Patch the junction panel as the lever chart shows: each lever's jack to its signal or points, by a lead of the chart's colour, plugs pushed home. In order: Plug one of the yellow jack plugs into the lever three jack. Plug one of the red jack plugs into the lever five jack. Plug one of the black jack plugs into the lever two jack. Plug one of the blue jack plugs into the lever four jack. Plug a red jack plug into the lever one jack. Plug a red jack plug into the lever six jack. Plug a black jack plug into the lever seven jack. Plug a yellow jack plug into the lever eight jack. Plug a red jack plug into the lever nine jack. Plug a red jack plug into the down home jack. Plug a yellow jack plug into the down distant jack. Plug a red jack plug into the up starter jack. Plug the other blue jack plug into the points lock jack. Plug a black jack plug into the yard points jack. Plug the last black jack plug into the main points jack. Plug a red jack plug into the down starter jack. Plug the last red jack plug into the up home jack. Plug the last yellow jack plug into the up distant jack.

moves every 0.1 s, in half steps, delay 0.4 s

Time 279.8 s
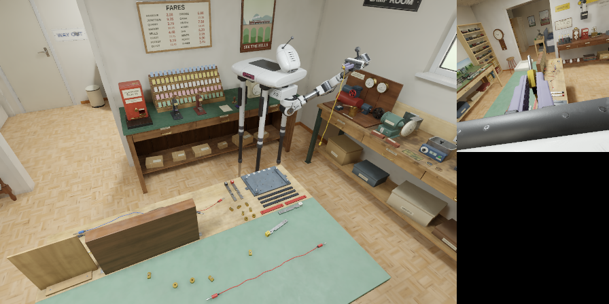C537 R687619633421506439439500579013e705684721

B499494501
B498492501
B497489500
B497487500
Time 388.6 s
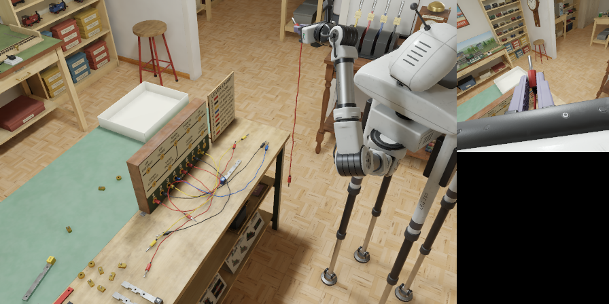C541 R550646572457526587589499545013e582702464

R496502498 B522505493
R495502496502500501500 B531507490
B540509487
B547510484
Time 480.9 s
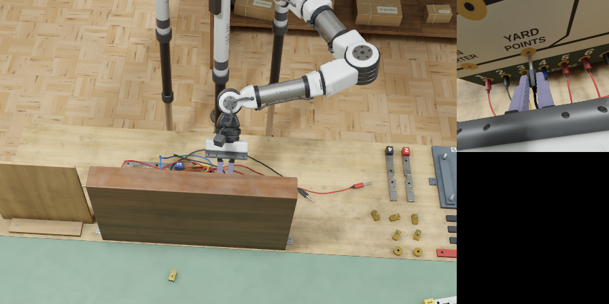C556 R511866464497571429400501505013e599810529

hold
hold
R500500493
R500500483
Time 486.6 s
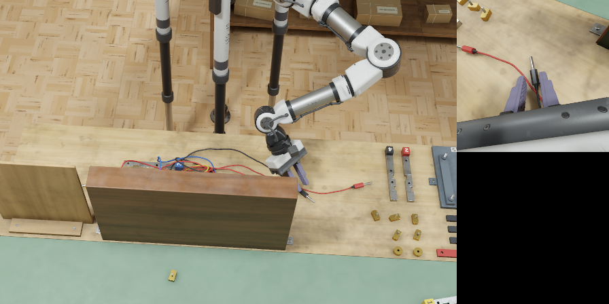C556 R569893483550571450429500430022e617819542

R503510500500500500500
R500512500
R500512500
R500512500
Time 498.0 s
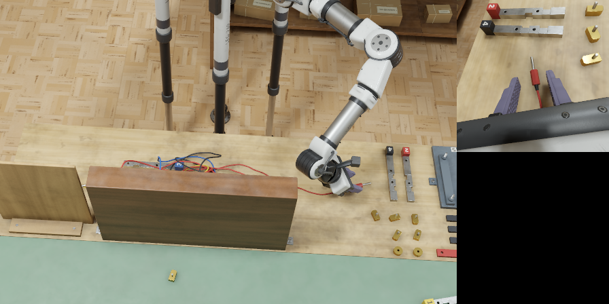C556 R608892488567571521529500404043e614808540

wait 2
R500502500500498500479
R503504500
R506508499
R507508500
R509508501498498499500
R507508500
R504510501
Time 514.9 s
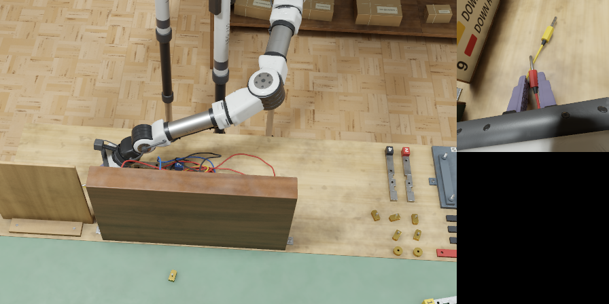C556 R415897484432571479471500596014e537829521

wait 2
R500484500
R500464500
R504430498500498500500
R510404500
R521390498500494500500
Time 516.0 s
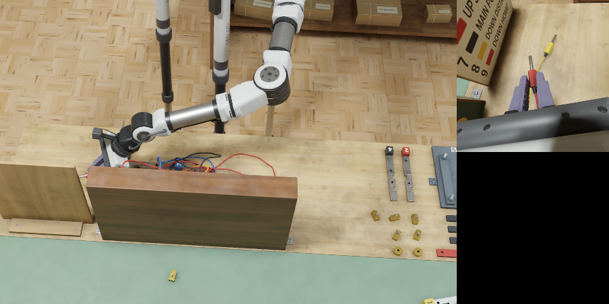C556 R417881484433571478469500595013e540822520

R552394496500484500500
R568404495501480498500
R582416493503476500500
R599436490502470501500
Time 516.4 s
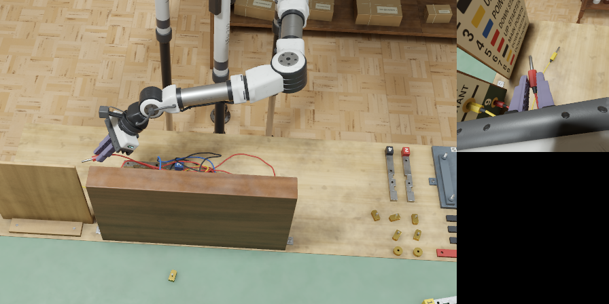C556 R426857483435570471460500592013e550807519

R611454490500466500500
R619472490500464500500e587478524
R621484490500464500500e587496524
R624496486500462500500e586496528
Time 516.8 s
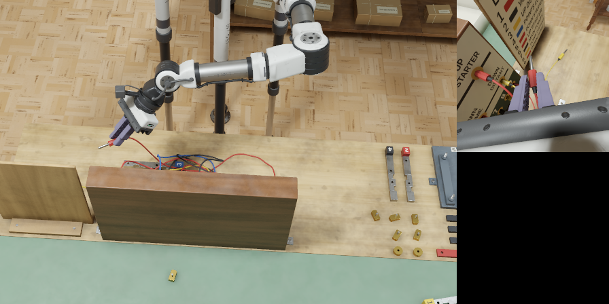C556 R438840482439571464449500586013e562792521

R625502488501462498500
R624504489501462498500e580500533
R625504488500462500500e575522530
R627506486500462500500e574520534
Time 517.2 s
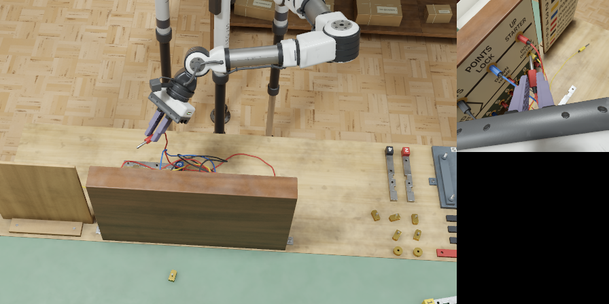C556 R466833480452570448426500568013e581786526

R627506486500462500500
R625508485500460500500
R616514481501458498500
R580530462501462498500
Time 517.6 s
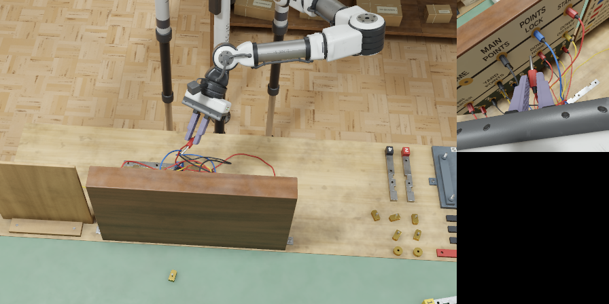C556 R492833478468570437411500545013e597787533

R538544448500468500500
R510542453500476500500
R502528470500484500500
R499512487
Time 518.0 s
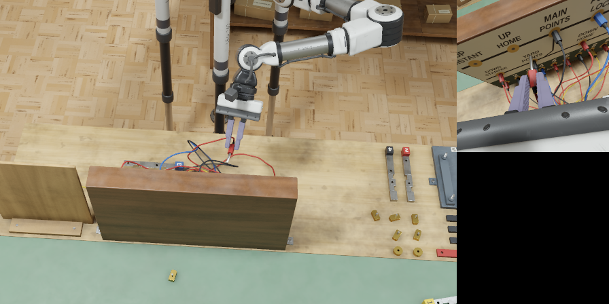C556 R517836475487570430402500518013e610788541

R500504497
hold
hold
hold
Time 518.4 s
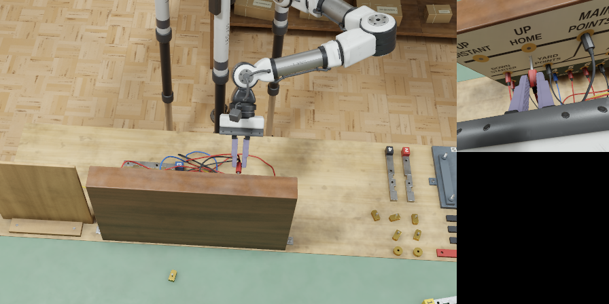C556 R520843466498570429400500502013e606791537

hold
R499500492
R499500484501502498500
R500500480
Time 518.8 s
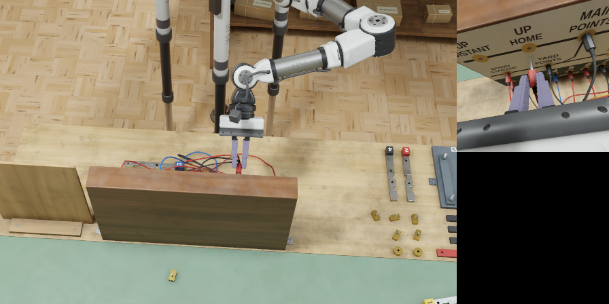C556 R520843466498570429400500502013e606791537

R499500482
R499500484
R499498487
hold
hold
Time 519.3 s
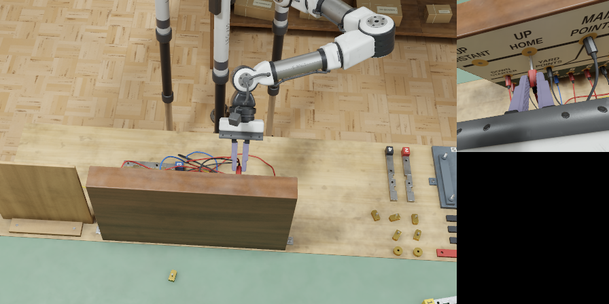C556 R520843464498571429400500503013e605792536

R500500500
hold
R500500497
R500500490
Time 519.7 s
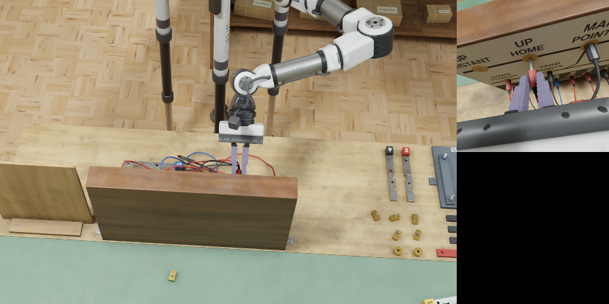C556 R520843461498571429400500504013e604792536

R500500483
R499500477
R501502468
R501504468
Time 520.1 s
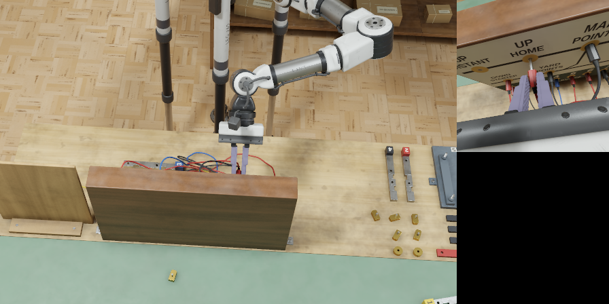C556 R520843461498571429400500503013e604792536

R502502467
R502504467
R502504470
hold
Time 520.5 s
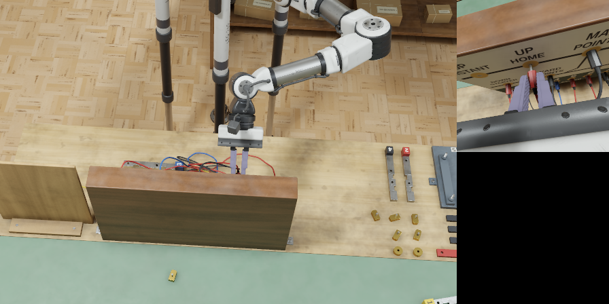C556 R519843458498571430400500504014e603793535

hold
R502502497
R504502505
R502502507
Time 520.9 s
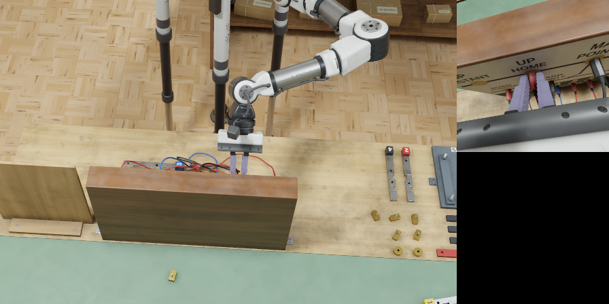C556 R519843454498572430400500504013e602793534

hold
hold
hold
R500500500500500500500
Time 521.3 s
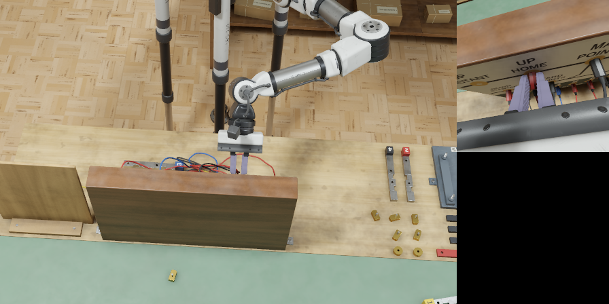C556 R519843454497571429400500504013e602793534

hold
hold
R502500501
R500500500
hold
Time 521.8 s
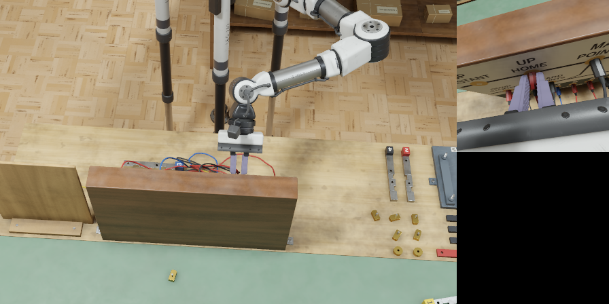C556 R519843454497570429400500504013e602794534

hold
hold
R500500500500500500512
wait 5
R500498503
R502488514
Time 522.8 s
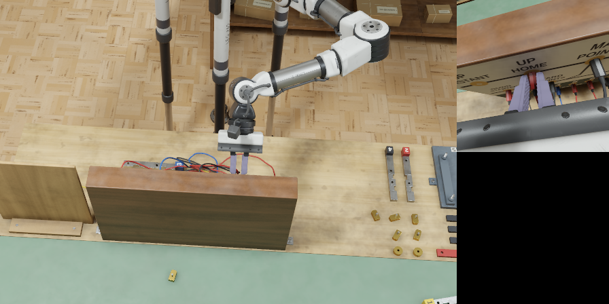C556 R519843454497570429400500504020e602793534

R503472530
R503450550
R498434563
R480434575503506500500
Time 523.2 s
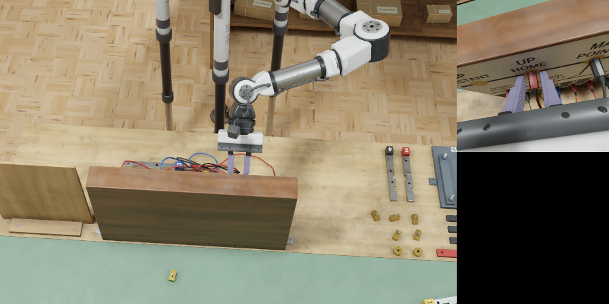C556 R519842455497570429400500504025e602793534

R457448583503514500500e499488504
R433472582501520498500e486512485
R416490577500524500500
R409500574500528500500
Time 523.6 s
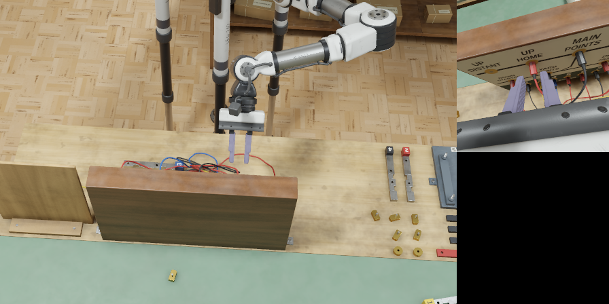C556 R519831466497570429400500504025e605788538

R408500572500528500500
R417502566502526501500
R430502555502522501500
R449502539500516500500
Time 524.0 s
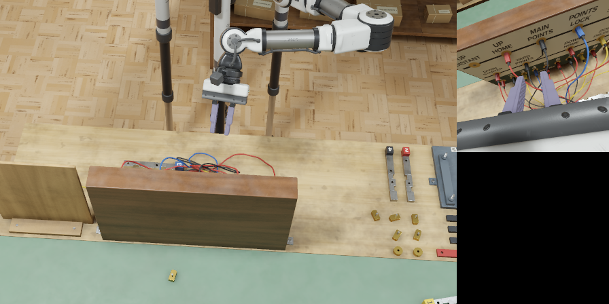C556 R504826482486571431402500520025e603787536

R470500525500510500500
R487500511
hold
hold
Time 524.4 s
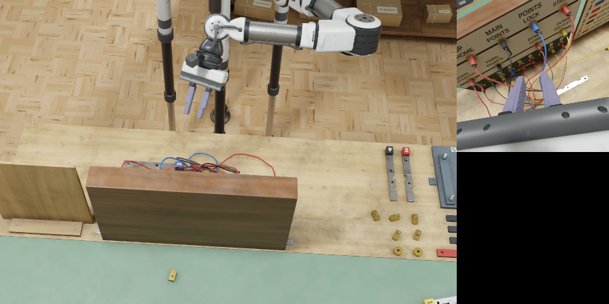C556 R488826495474571434407500536025e594786532

hold
B500500494
B500500479
B500500462
B500500450
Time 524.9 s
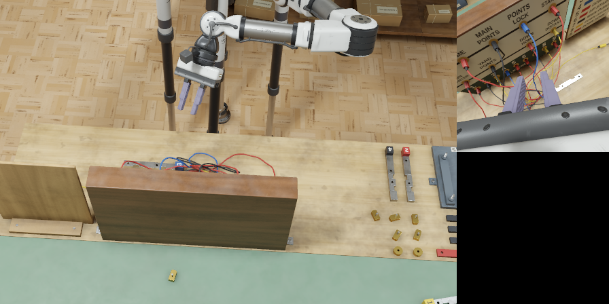C556 R485826497472571435408500539025e591786530

B500500449
B500500458
B500500477
hold
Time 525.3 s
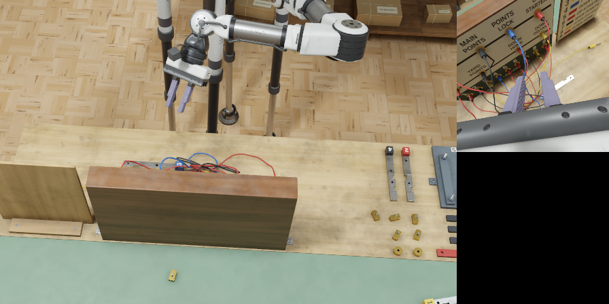C556 R474826500467571437411500546025e585786526

hold
hold
hold
R498502499500502500518
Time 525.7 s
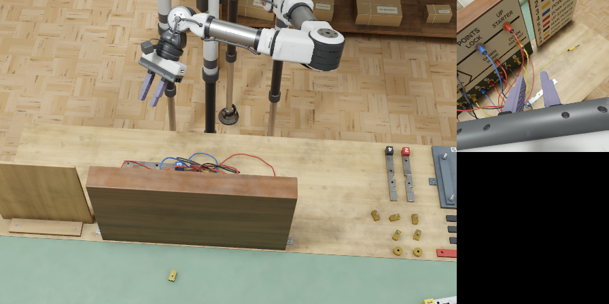C556 R459826504462571441416500555025e569786518

R488508497500508500500
R472516493500518500500
R449530486500532500500
R429542481500546500500
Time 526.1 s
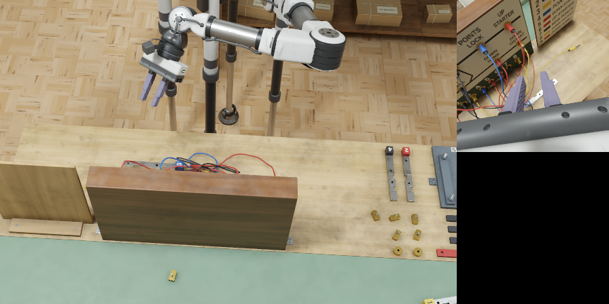C556 R459826504462571441416500554025e570786518

R417552479500556500500
R410560478499560502500
R410572478499560502500
R412584479499558502500
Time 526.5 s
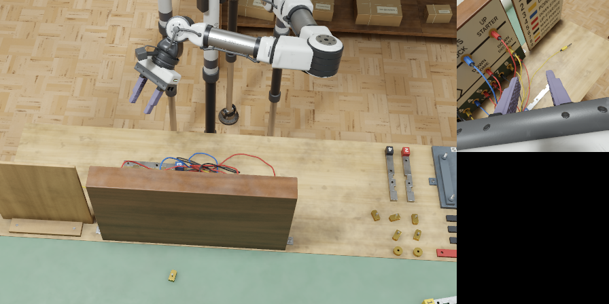C556 R452831502452571448427500568043e569790517

R415594478499556502500
R418600480499554502500
R420602481500552500500
R421602479500550500500
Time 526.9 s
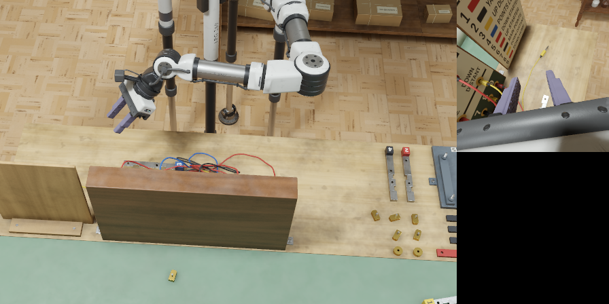C556 R433845497435571473461500592043e563803513

R423604480499546502500
R424604483499538502500
R432596484500528500500
R442582487500518500500
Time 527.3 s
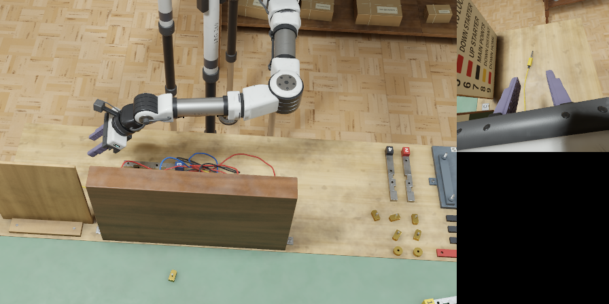C556 R416865493430571499499500600043e548820511

R458558490500512500500
R473536496
R487516498500502500500
hold
